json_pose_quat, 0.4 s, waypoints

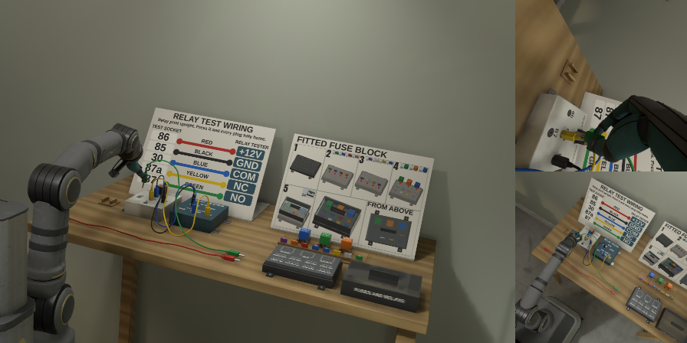R 555 41 123, 53 -38 -76, 62 79 4, 0, tips 13 31 104, 13 50 105, 6 38 53. Base. Camera -913 -712 640, 93 26 -27, 30 -95 11
{"arm": {"position": [0.555, 0.041, 0.123], "rotation": [0.335, 0.312, 0.884, -0.097], "gripper": 0.000, "thumb": [0.013, 0.031, 0.104], "index": [0.013, 0.050, 0.105], "middle": [0.006, 0.038, 0.053]}, "base": [0.000, 0.000, 0.000]}

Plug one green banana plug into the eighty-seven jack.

{"arm": {"position": [0.559, 0.038, 0.085], "rotation": [0.367, 0.280, 0.879, -0.120], "thumb": [0.016, 0.055, 0.092], "index": [0.018, 0.027, 0.093]}}
